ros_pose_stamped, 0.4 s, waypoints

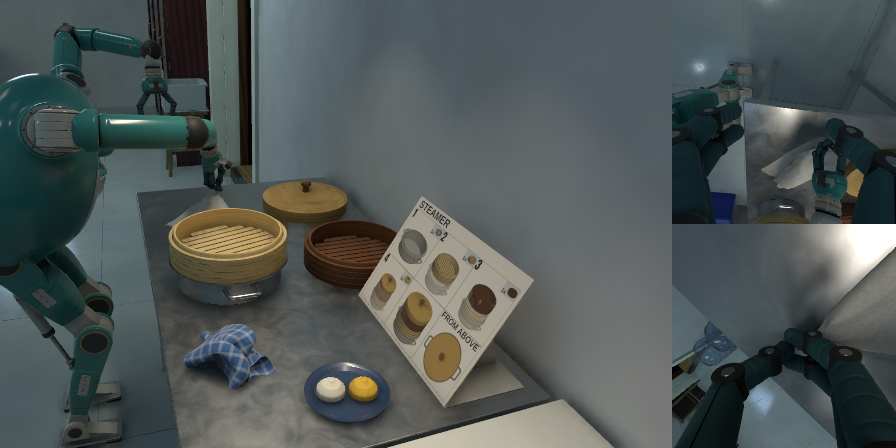R 517 157 37, 22 30 -93, -67 -65 -37, 0, tips 0 1 143, 12 8 148, -12 6 142. L 341 363 233, 1 -17 -99, 99 10 -1, 79, tips 0 49 145, 12 -48 146, -12 -47 147. Base. Camera 222 -1713 764, 34 84 -42, 94 -35 6
right_pose: {position: {x: 0.5171, y: 0.1574, z: 0.0374}, orientation: {x: -0.907, y: 0.375, z: -0.043, w: 0.185}}
right_gripper: {position: 0.0000}
right_thumb: {thumb_x: 0.0000, thumb_y: 0.0012, thumb_z: 0.1434}
right_index: {index_x: 0.0115, index_y: 0.0081, index_z: 0.1484}
right_middle: {middle_x: -0.0115, middle_y: 0.0057, middle_z: 0.1419}
left_pose: {position: {x: 0.3410, y: 0.3634, z: 0.2326}, orientation: {x: 0.668, y: 0.740, z: -0.058, w: 0.060}}
left_gripper: {position: 0.0793}
left_thumb: {thumb_x: 0.0000, thumb_y: 0.0492, thumb_z: 0.1452}
left_index: {index_x: 0.0115, index_y: -0.0475, index_z: 0.1463}
left_middle: {middle_x: -0.0115, middle_y: -0.0470, middle_z: 0.1470}
base: {forward: 0.0000, left: 0.0000, turn_left: 0.000}

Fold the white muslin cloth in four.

right_pose: {position: {x: 0.5182, y: 0.1593, z: 0.0364}, orientation: {x: -0.906, y: 0.377, z: -0.045, w: 0.187}}
right_thumb: {thumb_x: 0.0000, thumb_y: 0.0143, thumb_z: 0.1334}
right_index: {index_x: 0.0115, index_y: -0.0119, index_z: 0.1375}
right_middle: {middle_x: -0.0115, middle_y: 0.0037, middle_z: 0.1404}
left_pose: {position: {x: 0.3411, y: 0.3631, z: 0.2326}, orientation: {x: 0.668, y: 0.739, z: -0.057, w: 0.060}}
left_gripper: {position: 0.0798}
left_thumb: {thumb_x: 0.0000, thumb_y: 0.0496, thumb_z: 0.1452}
left_index: {index_x: 0.0115, index_y: -0.0476, index_z: 0.1462}
left_middle: {middle_x: -0.0115, middle_y: -0.0473, middle_z: 0.1470}
base: {forward: 0.0000, left: -0.0003, turn_left: 0.000}
